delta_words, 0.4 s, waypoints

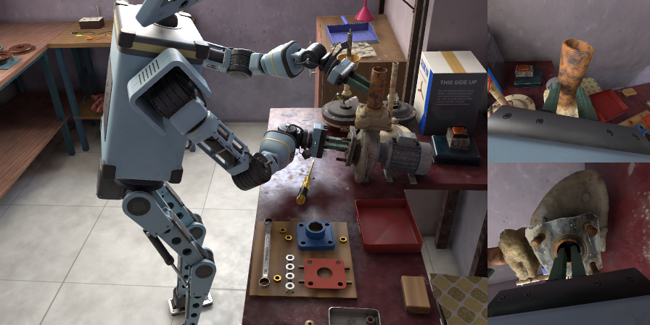R 303 908 1460, 98 15 -14, -16 98 -8, 10. L 366 702 1483, 79 39 -48, -52 0 -85, 30. Base. Camera 1773, -3 55 83, 100 6 0

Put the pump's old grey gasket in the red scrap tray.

R right 3 down 1 tipaway 0 open 14 L near 2 tipaway 0 close 1 B500500500
